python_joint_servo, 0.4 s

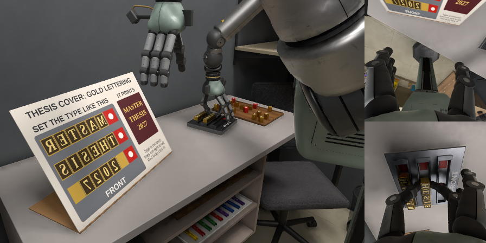R joints -37 133 3 112 -42 19 -35, 434 -445 897, -6 0 -100, -98 19 6, 14, tips 0 -17 145, 23 79 145, 0 15 146, -23 78 144. L joints 145 20 -108 113 -71 48 -87, 408 51 1179, 0 0 -100, 0 -100 0, 126, tips 0 76 145, 23 -74 147, 0 -74 147, -23 -74 147. Torso joints 718. Base. Camera 147 613 1316, 35 -85 -39, -92 -38 1
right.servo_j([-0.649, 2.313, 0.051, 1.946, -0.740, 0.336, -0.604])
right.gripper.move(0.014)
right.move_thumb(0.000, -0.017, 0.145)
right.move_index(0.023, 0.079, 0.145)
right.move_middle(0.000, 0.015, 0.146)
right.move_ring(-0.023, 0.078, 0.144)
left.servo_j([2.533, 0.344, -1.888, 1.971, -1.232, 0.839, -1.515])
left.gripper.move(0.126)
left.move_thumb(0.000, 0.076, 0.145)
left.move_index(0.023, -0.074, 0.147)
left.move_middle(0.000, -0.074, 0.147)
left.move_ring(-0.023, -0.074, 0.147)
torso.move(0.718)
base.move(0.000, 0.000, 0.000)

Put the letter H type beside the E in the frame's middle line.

right.gripper.move(0.022)
right.move_thumb(0.000, -0.021, 0.145)
right.move_index(0.023, 0.082, 0.144)
right.move_middle(0.000, 0.019, 0.147)
right.move_ring(-0.023, 0.081, 0.144)
